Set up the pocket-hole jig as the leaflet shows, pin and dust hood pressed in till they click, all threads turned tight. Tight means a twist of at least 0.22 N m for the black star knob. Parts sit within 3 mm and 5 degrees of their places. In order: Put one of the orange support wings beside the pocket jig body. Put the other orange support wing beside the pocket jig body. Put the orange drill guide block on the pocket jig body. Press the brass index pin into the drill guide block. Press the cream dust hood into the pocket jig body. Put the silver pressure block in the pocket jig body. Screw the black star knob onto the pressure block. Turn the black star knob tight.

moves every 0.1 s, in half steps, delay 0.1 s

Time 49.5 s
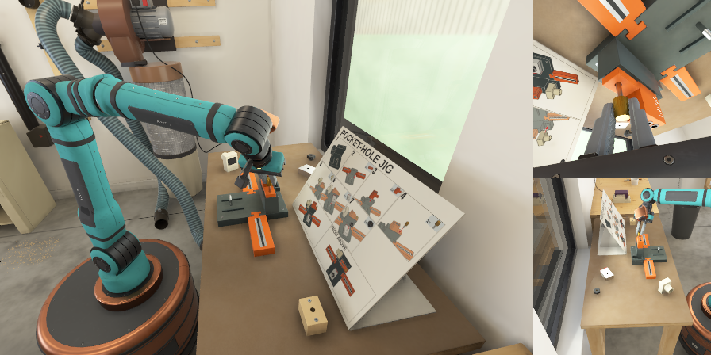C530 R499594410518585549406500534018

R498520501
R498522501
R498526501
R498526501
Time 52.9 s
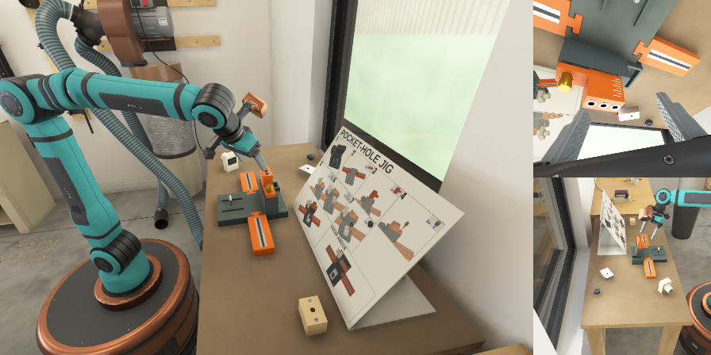C530 R486586426536587535432499573080

R464496574498552501500
R465498576498554501500
R465498576498554501500
R464502574498554501500
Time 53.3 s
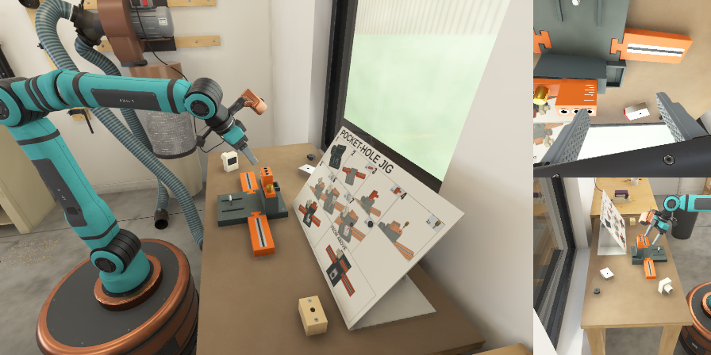C530 R482586436542587524452499587080

R464500574500552500500
R464502574500552500500
R464502574500552500500
R464502574498552501500
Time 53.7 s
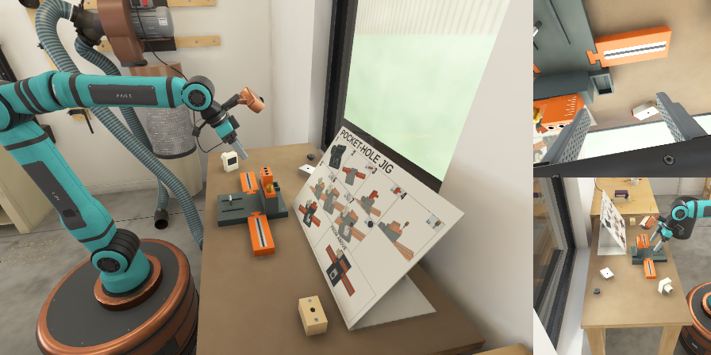C530 R476587449547588509482500598080

R464504574500552503500
R464504574500552503500
R464504574501554502500
R464506574501554502500
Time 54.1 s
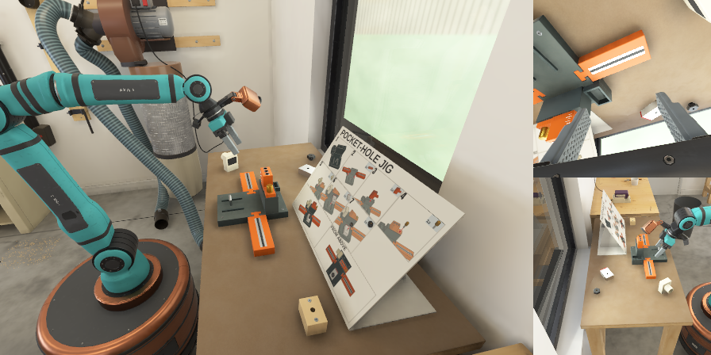C530 R471587460546589495509500600080

R463506576501554502500
R463508576503552503500
R461510574501552504500
R461512574501552504500
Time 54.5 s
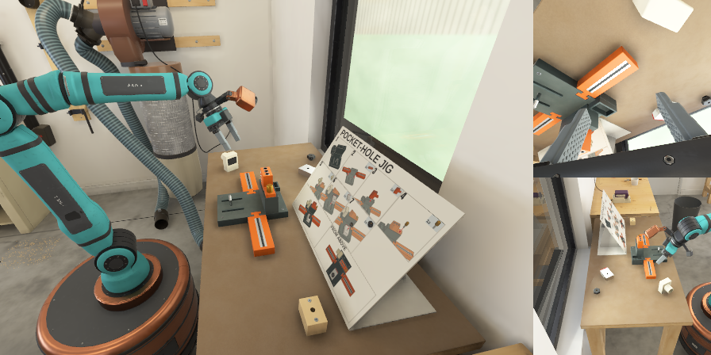C530 R465589471542589483537500593080

R461514574501554504500
R463518576503554503500
R463522576501552502500
R464536577501550502500
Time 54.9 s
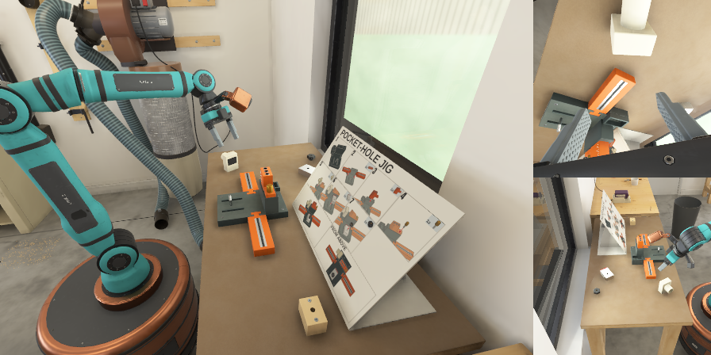C530 R460591483535590473562500579080

R467548574501544502500
R478558557503532503500
R488556532
R496542511501508502500
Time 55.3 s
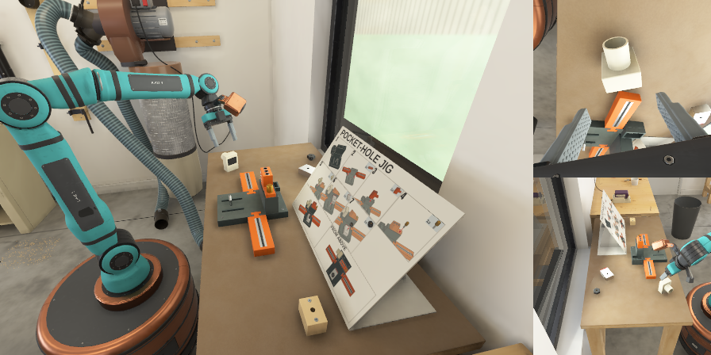C530 R455599494528590467577499563080

R498522501
hold
hold
hold
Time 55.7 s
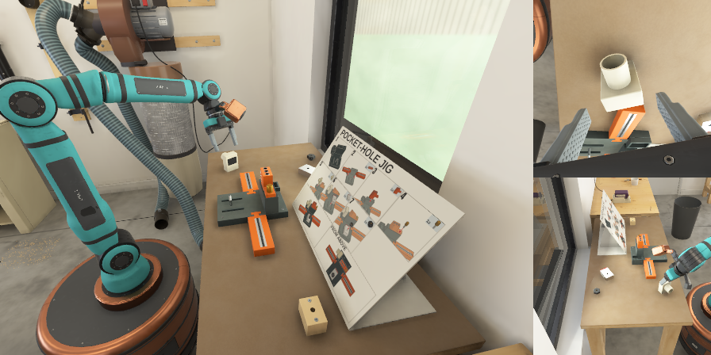C530 R455603495527590467579500562080

hold
hold
hold
R499498496
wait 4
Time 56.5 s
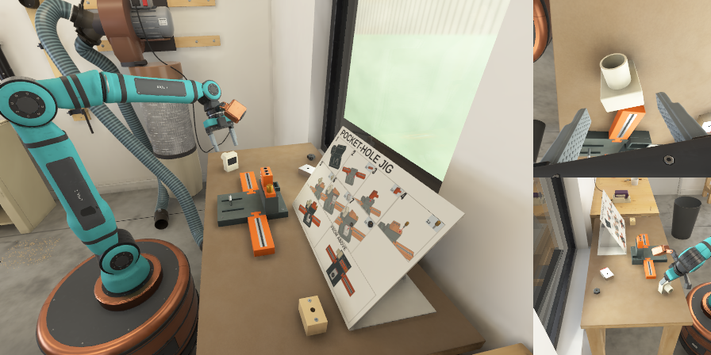C530 R455603494527590467579500562080

R500508494
R505520490
R510538484
R514548480
R514548480
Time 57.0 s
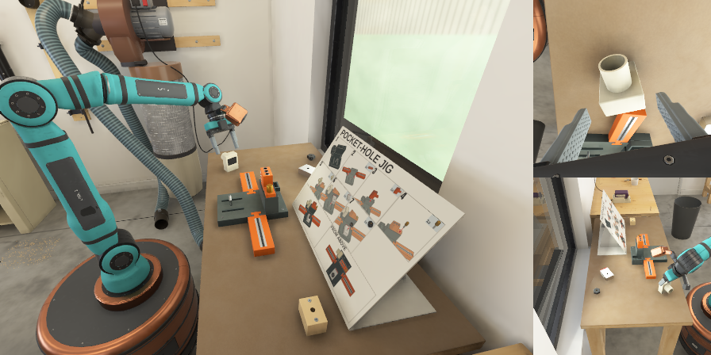C530 R457608493527590467579500562080

R511538482
R505524488
R502510493500500500500
hold
